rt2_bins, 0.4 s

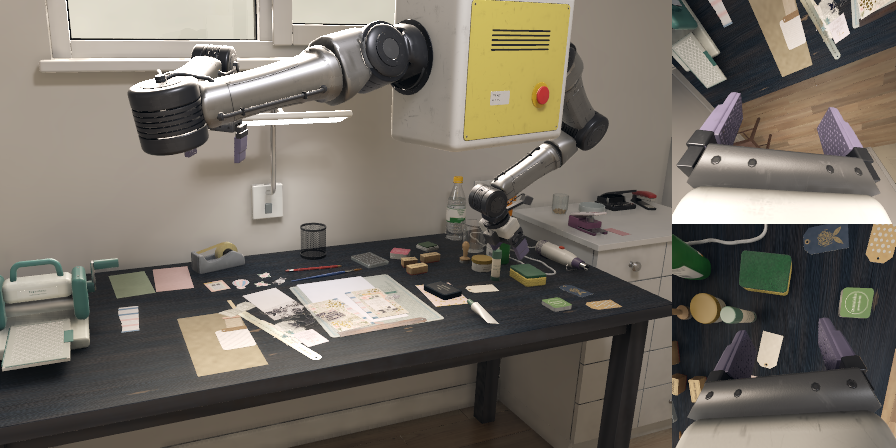R 200 -376 129, -1 -56 -83, -100 2 0, 78. L 319 407 442, 9 -1 -100, -74 -67 -7, 94. Base. Camera -870 953 670, 78 -56 -28, -58 -82 1

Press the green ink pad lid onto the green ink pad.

0 61 122 107 127 128 100 44 128 128 128 128 128 128 0 128 128 128
